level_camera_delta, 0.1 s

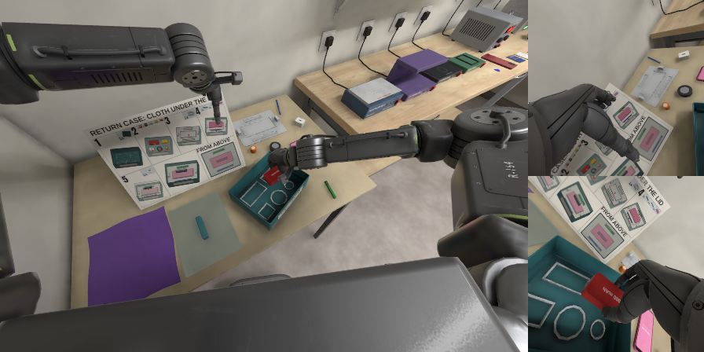R 42 512 348, 1 100 0, -61 0 79, 23, tips 12 15 104, 13 63 105, 5 38 53, -8 35 47, -18 35 42. L -127 331 436, 0 100 0, 12 0 -99, 81, tips 13 10 103, 18 -89 104, 3 -90 105, -11 -90 102, -24 -88 86. Base. Camera 1458, 0 84 54, 100 0 0

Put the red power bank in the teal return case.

R440503484500480501485t502523494i502477493m500500500r500499501l500500500 L500500500500500500500
